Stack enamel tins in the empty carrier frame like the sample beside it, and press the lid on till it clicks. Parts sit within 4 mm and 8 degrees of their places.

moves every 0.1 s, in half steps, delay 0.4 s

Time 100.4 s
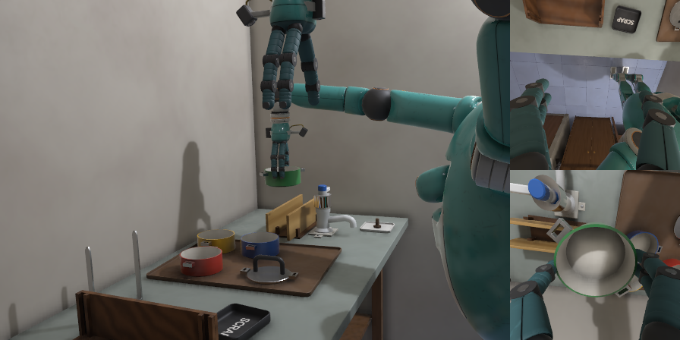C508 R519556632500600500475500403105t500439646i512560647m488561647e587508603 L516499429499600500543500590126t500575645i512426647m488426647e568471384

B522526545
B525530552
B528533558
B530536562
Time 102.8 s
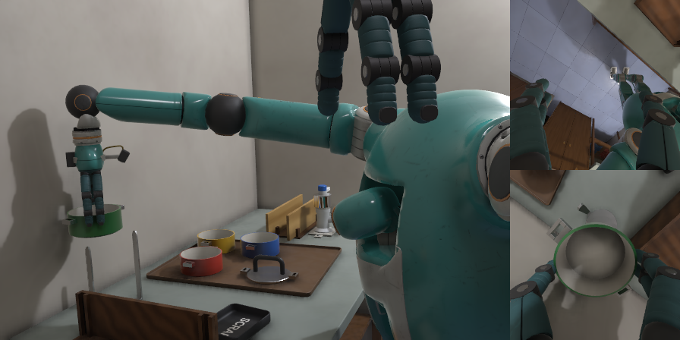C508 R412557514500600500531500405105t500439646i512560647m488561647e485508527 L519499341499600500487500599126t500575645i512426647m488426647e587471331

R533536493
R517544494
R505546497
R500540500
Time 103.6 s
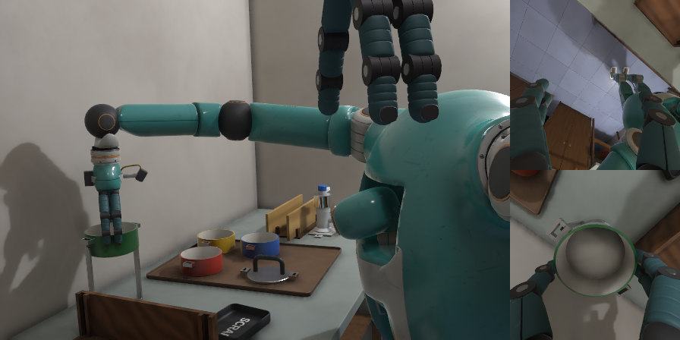C508 R421569511499600500531501405105t500439646i512560647m488560647e490513542 L519499341499600500487500599126t500575645i512426647m488426647e587471331

hold
R500522500
R500548500
R500566500e498526501
R500572500500498500500e499528498
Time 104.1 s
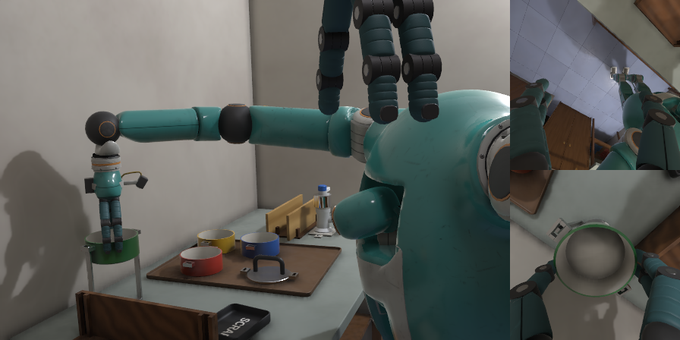C508 R421570511498600500531501405105t500439646i512560647m488560647e490514542 L519499341499600500487500599126t500575645i512426647m488426647e587471331

R500576500e498534497
R501574502e498536497
R502562499e498530497
R500544500
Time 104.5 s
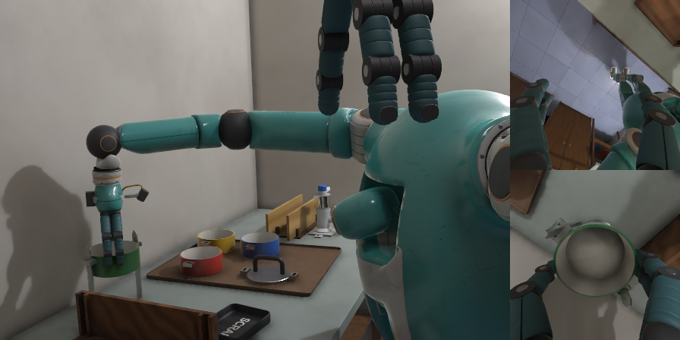C508 R421580511499600500531501405105t500439646i512560647m488560647e489518543 L519499341499600500487500599126t500575645i512426647m488426647e587471331

R500532500
R500522500t500512501i500490501m500489501
Rt500504501i500497501m500496501
Rt500499500i500501500m500501500
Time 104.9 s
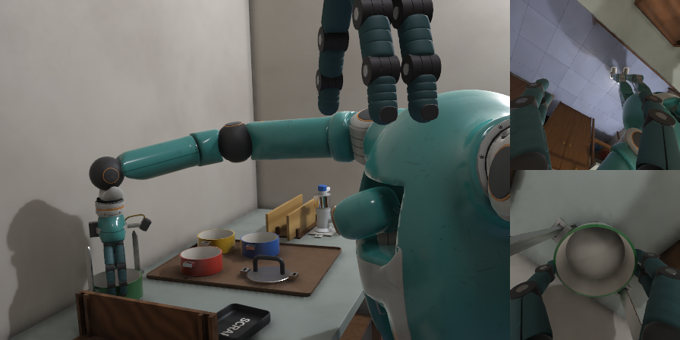C508 R421595511499600500532500405105t500439646i512560647m488560647e489525542 L519499341499600500487500599126t500575645i512426647m488426647e587471331

Rt500498500i500502500m500502500
Rt500497500i500503500m500503500
Rt500497500i500504500m500504500
Rt500491500i500510500m500510500
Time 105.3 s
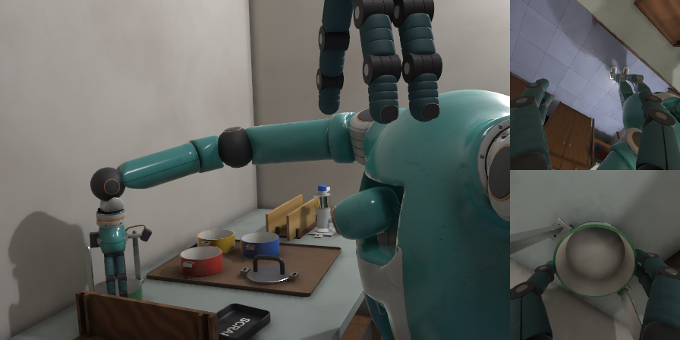C508 R421600511498600500532500405106t500438646i512560647m488561647e489528541 L519499341499600500487500599126t500575645i512426647m488426647e587471331

hold
hold
hold
R500472500
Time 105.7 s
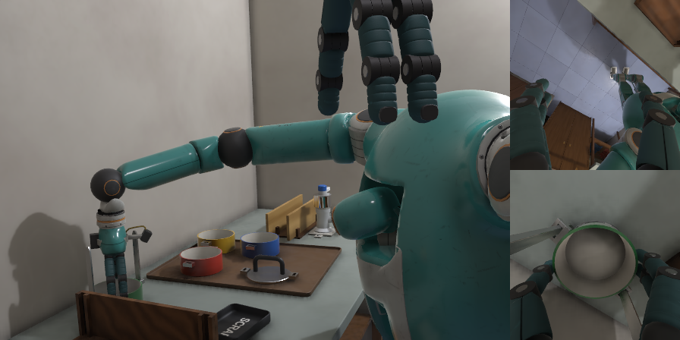C508 R421600511499600500532500405115t500433646i512565647m488566647e489528541 L519499341499600500487500599126t500575645i512426647m488426647e587471331

R500442500
R500416500
R500404500
R500396500
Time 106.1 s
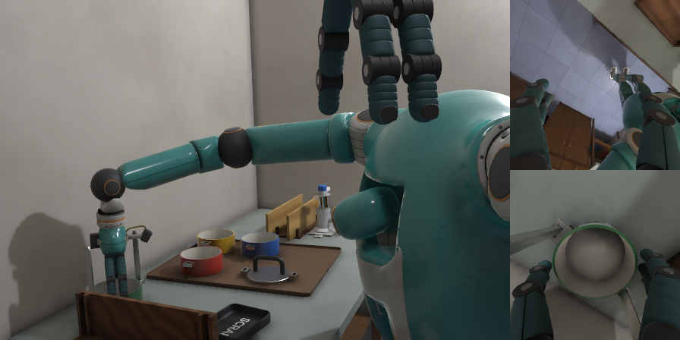C508 R421600511499600500532500405126t500426646i512573647m488573647e489528541 L519499341499600500487500599126t500575645i512426647m488426647e587471331

R500394500e502444496
R501396502
R506402510
R527440539499498498500
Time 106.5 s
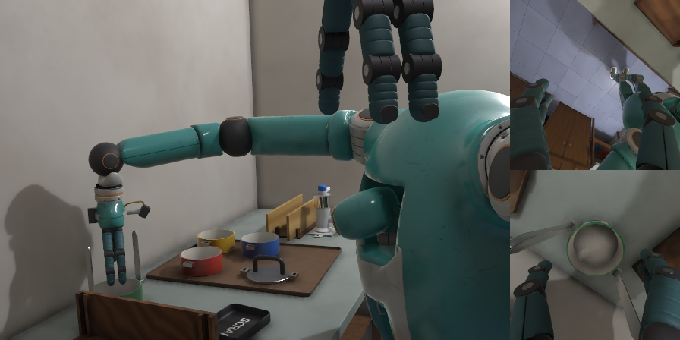C508 R421581511498600500532501405126t500426646i512573647m488573647e489518543 L519499341499600500487500599126t500575645i512426647m488426647e587471331

R548478569499494498500
R560502587501492497500
R560508587500492500500
R561510585500494500500e567490576
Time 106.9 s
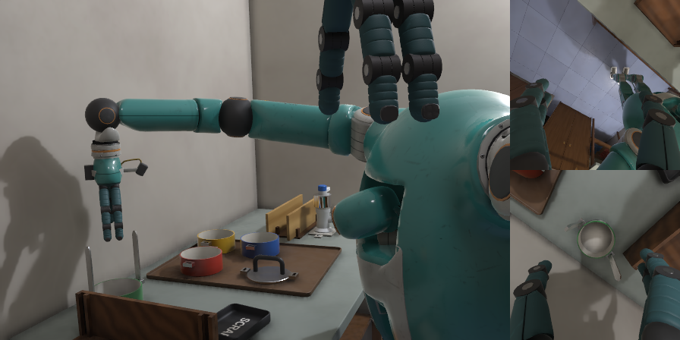C508 R421561512498600500532501405126t500426646i512573647m488573647e490509543 L519499341499600500487500599126t500575645i512426647m488426647e587470331

R560510583499494498500e568488566
R561512585501492497500e568490559
R560514587501492497500
R558520584499494498500
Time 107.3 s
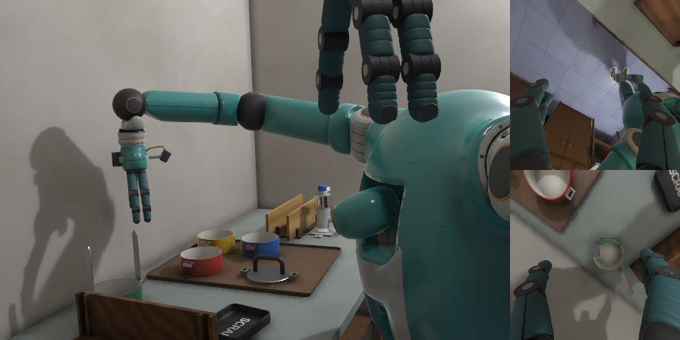C508 R433559529499600500537501407126t500426646i512573647m488573647e502508560 L519499341499600500487500599126t500575645i512426647m488426647e587471331

R557528582499494498500
R550550572500494500500
R543570560500494500500
R528586541
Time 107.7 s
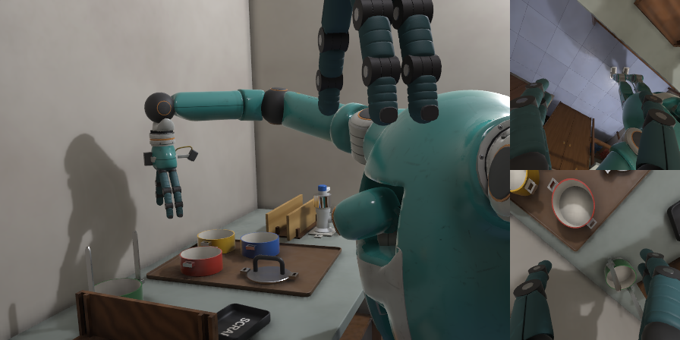C508 R447562548499600500542501409126t500426646i512573647m488573647e517505573 L519499341499600500487500599126t500575645i512426647m488426647e587471331

R516594525502498499500
R506582510
R504560502
R501530502500500500500
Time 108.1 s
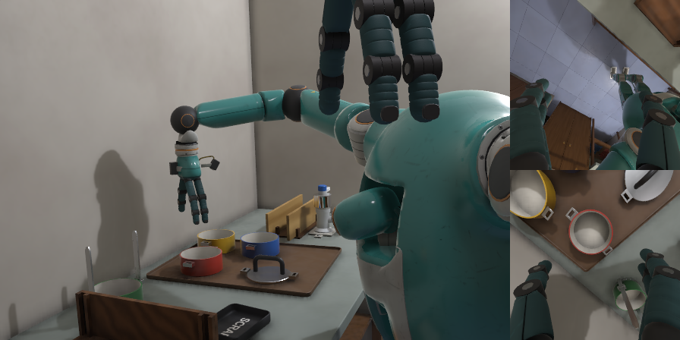C508 R457572564499600500546500411126t500426646i512573647m488573647e530505581 L519499341499600500487500599126t500575645i512426647m488426647e587471331

R500510500
hold
hold
R501518502
